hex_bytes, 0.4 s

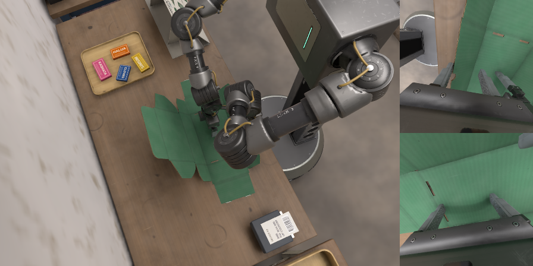R -41 1310 529, -5 100 -1, 30 0 -96, 104. L 95 1261 491, -8 100 -3, -95 -9 -30, 60. Base. Camera 1325, -6 94 35, 100 6 0

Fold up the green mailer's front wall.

8008008008008008000DF80990F7727C57F280176C800800800
